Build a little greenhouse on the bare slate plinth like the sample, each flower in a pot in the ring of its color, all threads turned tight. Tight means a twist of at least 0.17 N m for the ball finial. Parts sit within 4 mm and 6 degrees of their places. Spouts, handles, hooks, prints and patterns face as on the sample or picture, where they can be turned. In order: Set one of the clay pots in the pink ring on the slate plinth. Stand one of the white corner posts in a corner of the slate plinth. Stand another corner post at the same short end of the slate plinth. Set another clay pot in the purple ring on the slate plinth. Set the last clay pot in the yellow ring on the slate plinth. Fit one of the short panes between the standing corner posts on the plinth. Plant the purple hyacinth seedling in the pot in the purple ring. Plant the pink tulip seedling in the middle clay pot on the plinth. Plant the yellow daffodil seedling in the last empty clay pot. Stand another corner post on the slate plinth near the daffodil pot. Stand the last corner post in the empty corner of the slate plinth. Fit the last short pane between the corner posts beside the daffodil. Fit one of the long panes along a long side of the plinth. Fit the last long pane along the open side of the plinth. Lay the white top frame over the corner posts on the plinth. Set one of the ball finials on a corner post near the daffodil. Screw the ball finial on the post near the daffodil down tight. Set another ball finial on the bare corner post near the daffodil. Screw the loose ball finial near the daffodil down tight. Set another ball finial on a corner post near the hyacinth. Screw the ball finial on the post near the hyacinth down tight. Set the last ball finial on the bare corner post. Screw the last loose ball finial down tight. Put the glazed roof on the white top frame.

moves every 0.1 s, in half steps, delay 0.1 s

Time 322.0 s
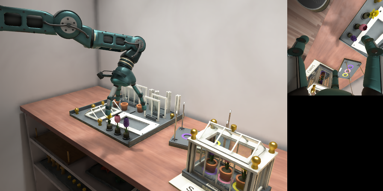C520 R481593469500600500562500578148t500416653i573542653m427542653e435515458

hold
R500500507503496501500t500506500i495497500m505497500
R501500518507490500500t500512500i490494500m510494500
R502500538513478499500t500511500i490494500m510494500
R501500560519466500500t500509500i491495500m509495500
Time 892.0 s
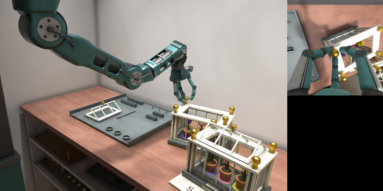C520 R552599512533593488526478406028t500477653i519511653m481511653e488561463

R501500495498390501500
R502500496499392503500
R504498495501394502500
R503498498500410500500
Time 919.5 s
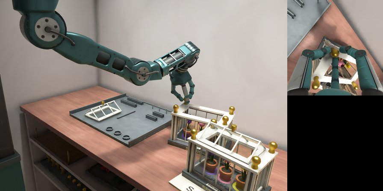C520 R552600511531594517589478461028t500478652i519511653m480511652e494555460

R503498498500428500500
R500498500500460500500
R500498500500486500500
hold
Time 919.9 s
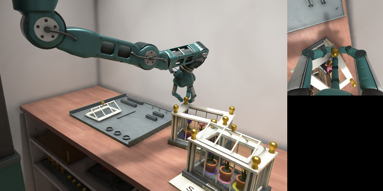C520 R552599511521594528597478501028t500477652i519511653m480511652e501541461

hold
R500500500500504500500t500502500i497498500m502499500
R498500501500506500500t500505500i495497500m504498500
R498502501500510500500
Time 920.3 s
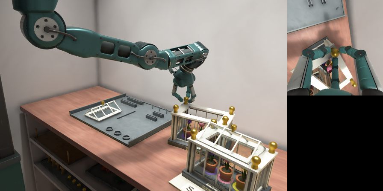C520 R552599511521594528597478500026t500478652i518510653m481511652e501540461

R498502501500514500500t500505500i499499499m504498500
R498500501500528500500t500499500i500500499m504498500
R498500501500542500500t500501500i497498499m501499500
R499500503500552500500t500504498i492495497m505497497
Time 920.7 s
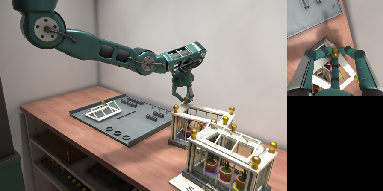C520 R552599511525594524596478485022t500481653i518510653m484509653e499546460

R498500504500562500500t500508497i489494496m507496496
R498500504500580500500
R498500504500598500500
R498500504500606500500
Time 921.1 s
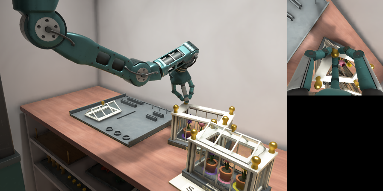C520 R552599511534594509577478440020t500482653i516509653m485509652e494556460

R499500505500608500500
R500500504500608500500t500508497i490494495m508495496
R500500504500608500500t500509496i489493494m509495495
R502500503500608500500i488492494m510494495
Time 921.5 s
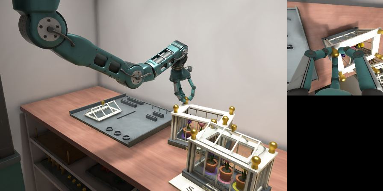C520 R552599512530594482513477403019t500482653i516509653m485509652e488560464

R502500503500604500500
R502500503500588500500i488492494
R501500502500570500500i488492494
R500500500499540498500
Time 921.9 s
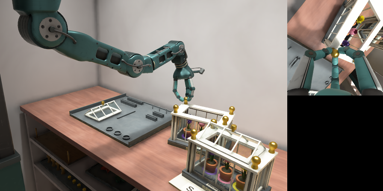C520 R552599512511594467449478417019t500482652i516509653m485509652e488551471

hold
R498500501500502500500
hold
hold
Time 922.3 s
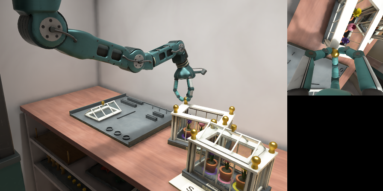C520 R552599512508594466439478424019t500482652i516509653m485509652e489547473

R499500498500494500500t500507497i491494496m507496496
R497500499500486500500t500502499i497498499m502498499
R497500499500474500500t500499500i501500500m499500500
R497500499500462500500t500499500i501501500m499501500
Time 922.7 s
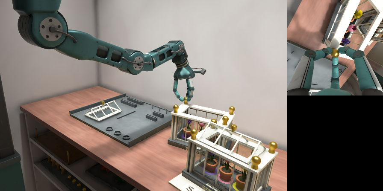C520 R552599512510594467444478420020t500481653i516509653m485509652e488549473

R498502497500448500500t500498500i501501500m498501500
R498502497500436500500t500498500i502501500m498501500
R498502497500418500500t500497500i502501499m498501500
R499500494500402500500t500498500m498501500
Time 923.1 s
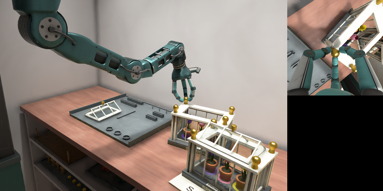C520 R552600512523594474480478404025t500479653i519511653m483510652e487556469

R499500494500392500500t500499500
R500500493500392500500
R501500495500390500500
R501500495500390500500
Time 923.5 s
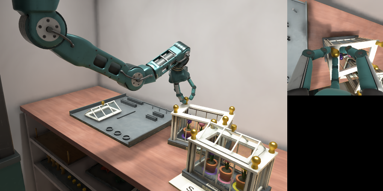C520 R552600511535594497552478418028t500477653i520511652m481511652e489561462

R502500496500390500500m499500500
R505500497500394500500
R503498498500410500500
R502498499500428500500
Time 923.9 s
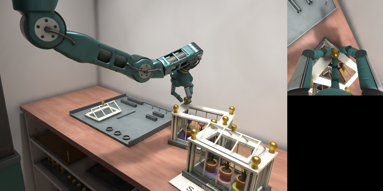C520 R552600511527593523595478478028t500477653i520511652m481511652e496552460

R500500500500458500500
hold
hold
R500498500
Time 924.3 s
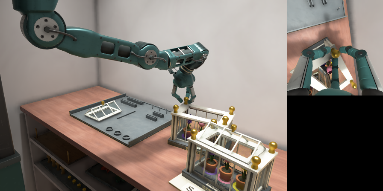C520 R552600511520593529598478502029t500477653i520511652m481511652e501540461

hold
hold
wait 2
R500502500
hold
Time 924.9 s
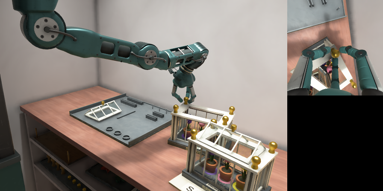C520 R552600511521593529597478502029t500477653i520511652m481511652e501540461

hold
hold
R498500501500502500500t500506500i496497500m504498500
R498500501500506500500
R498500501500510500500t500506500i496497500m504498500
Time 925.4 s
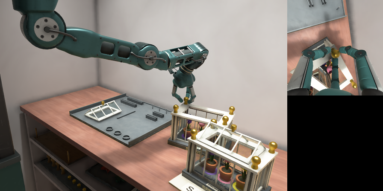C520 R552600511521593529597478501024t500480653i518510653m482510652e501541461

R500500500500516500500t500506500i499500500m504498500
R500500500500528500500t500507496i490494495m509495495
R498502501500540500500t500515492i481489489m518490489
R499502503500552500500t500520488i473485482m525486483
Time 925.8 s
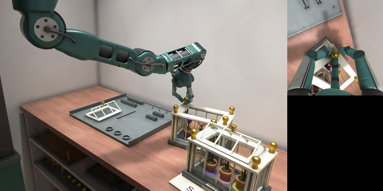C520 R552600511525593525596478486019t500483653i517510653m484509652e499546460

R498500504500560500500
R498498504500574500500i475486484m523487485
R498498504500586500500
R499498503500586500500
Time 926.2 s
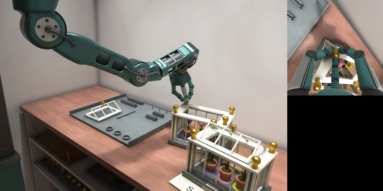C520 R552600512534594510579478443017t500484652i516509652m485509652e494556460

R499498503500578500500
R499498503500574500500
R499498503502572499500
R501498502502570499500
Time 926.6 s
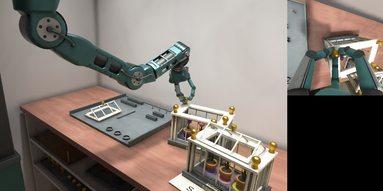C520 R552600512534594490536477409017t500484652i516509652m485509652e489560463

R501498502500570500500
R501498502500570500500
R501498502500572500500
R503498501500572500500
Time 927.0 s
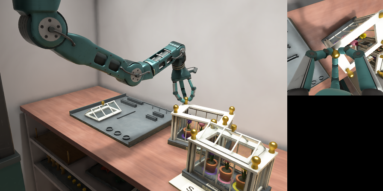C520 R552600512525594475487478403017t500484652i516509652m485509652e487558467

R503498501500570500500
R503498501499560498500
R500498500499546498500
R500498500502524499500
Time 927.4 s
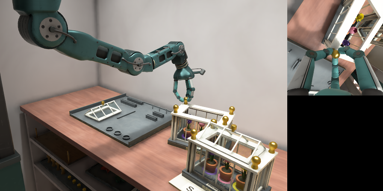C520 R552600512511593466445477420017t500484652i516509652m485509652e488549472

hold
R499498498500502500500
hold
hold
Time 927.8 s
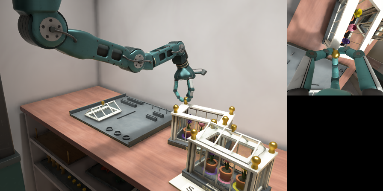C520 R552600512509594466440478423017t500484652i516509652m485509652e489547473

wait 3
R499496498
hold
hold
R496496498500494500500t500510495i487492493m513493493
R496496498502486499500t500499500i499500500m501500500
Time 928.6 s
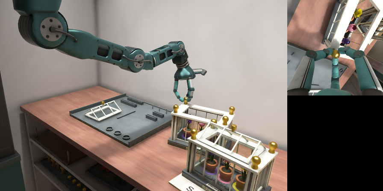C520 R552600512509594466440477423017t500484652i516509652m485509652e489547473

R496496498500476500500i501500500m499500500
R496496498500464500500t500499500i501501500m499501500
R496498498500450500500t500499499i502501499m498501499
R495500496500436500500t500499499
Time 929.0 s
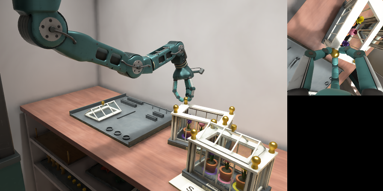C520 R552600512516594469458478412022t500481653i517510652m483510652e488552471

R497500495500418500500t500499499i502501500m498501500
R496498493500402500500m499500500
R496498493500394500500
R499500494500392500500
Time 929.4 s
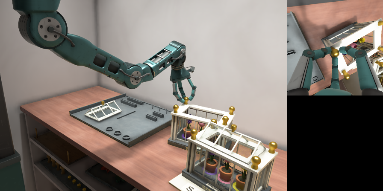C520 R552599511532593484517478404026t500479652i519511652m482511652e487560465

R501500495500392500500
R504500495500392500500
R504500495498392501500
R502498496498394501500t500499500
